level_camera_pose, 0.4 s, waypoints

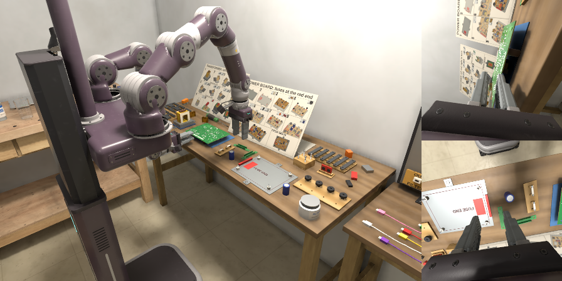R 98 531 1046, 0 100 -1, -60 1 80, 44. L -136 628 1247, 77 -1 64, 1 100 0, 19. Base. Camera 678, -2 47 88, 100 5 0
R525633512500600499440501580044 L466657562577499564501600500019 B500500500

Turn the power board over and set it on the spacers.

R524633512 L472662566578500563500600500016
